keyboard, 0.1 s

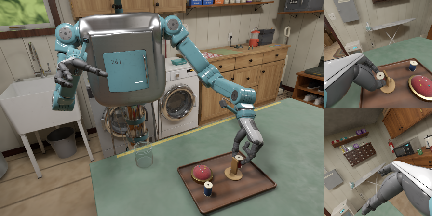R -217 142 506, 81 25 -53, -51 -14 -85, 96, tips 15 -12 123, 21 106 124, 4 106 125. L 233 444 483, -44 86 -24, -48 0 87, 8, tips 15 -32 124, 15 -64 125, 6 -45 63. Camera 511, -3 44 90, 100 6 0

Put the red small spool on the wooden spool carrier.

L> f6 x8
